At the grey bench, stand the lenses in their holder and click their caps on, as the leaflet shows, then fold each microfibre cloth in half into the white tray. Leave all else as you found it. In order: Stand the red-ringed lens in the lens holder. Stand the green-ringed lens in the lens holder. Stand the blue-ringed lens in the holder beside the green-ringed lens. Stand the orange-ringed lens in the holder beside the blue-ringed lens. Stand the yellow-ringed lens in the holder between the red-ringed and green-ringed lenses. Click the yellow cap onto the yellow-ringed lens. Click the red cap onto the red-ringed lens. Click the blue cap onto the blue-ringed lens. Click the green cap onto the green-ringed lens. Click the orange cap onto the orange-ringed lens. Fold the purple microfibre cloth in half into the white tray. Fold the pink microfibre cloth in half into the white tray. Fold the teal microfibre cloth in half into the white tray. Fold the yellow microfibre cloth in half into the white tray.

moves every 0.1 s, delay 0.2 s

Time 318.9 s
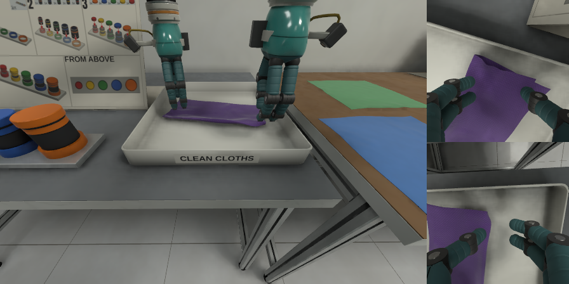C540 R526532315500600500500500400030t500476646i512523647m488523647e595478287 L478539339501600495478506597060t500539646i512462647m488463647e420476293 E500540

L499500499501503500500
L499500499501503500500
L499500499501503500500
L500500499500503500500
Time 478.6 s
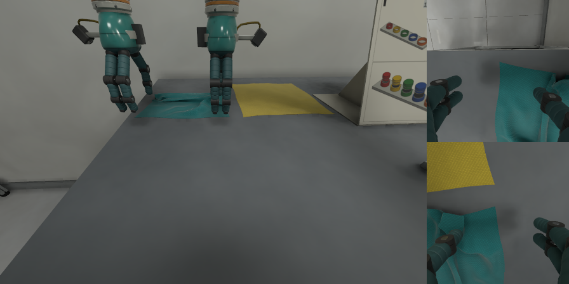C540 R504538331500600492497492400094t500444645i512555647m488556647e567478296 L456539331500600492503508600095t500557646i512444647m488444647e400478286 E500540

R500501489 L499502489
R500501490 L499502490
R501502490 L499503490
R501504491 L499504491
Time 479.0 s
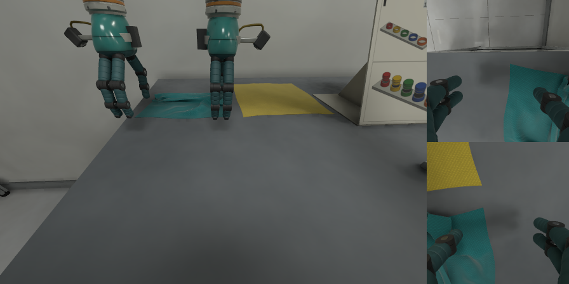C540 R504539327499600491497491400094t500444645i512555647m488556647e569479295 L455540327500600492503508600095t500557646i512444647m488445647e398478284 E500540

R500504493 L499504494
R500504495e501499500 L499504496
R500505497 L499505498
R500505499 L500506499
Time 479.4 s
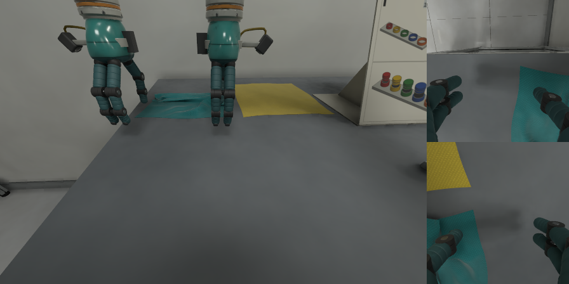C540 R504540323500600491497491400094t500444645i512555647m488556647e571480295 L455541323500600491503509600095t500557646i512444647m488445647e396479283 E500540

R500506499 L501506499
R500505500 L500505500
R500505500 L500505500
R500506500 L500505500
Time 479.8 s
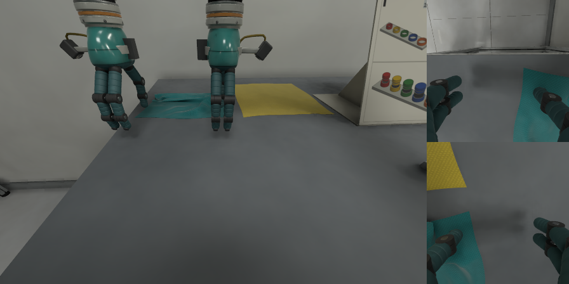C540 R504542322500600491497491400094t500444645i512555647m488556647e571480295 L455544322500600491503509600095t500557646i512444647m488445647e395480282 E500540

R500506500 L500505500
L500504500
R500501500
L500500500
